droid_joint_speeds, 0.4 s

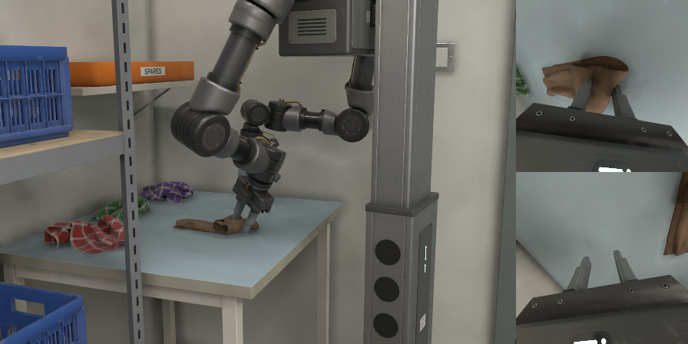R joints 2 -2 -13 100 -38 -93 41, 424 -127 882, 17 3 -98, -16 99 0, 42. L joints 25 21 -107 99 34 -72 148, 306 77 805, 46 -6 -89, -85 26 -46, 38. Torso joints 945. Base. Camera -557 1398 1236, 51 -84 -18, -85 -52 -1

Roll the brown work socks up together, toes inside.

[0.00, 0.00, 0.00, 0.00, 0.00, 0.00, 0.00, 0.61, -0.02, 0.01, 0.05, 0.01, -0.05, 0.01, 0.00, 0.70, 0.000, 0.000, 0.000, 0.000]
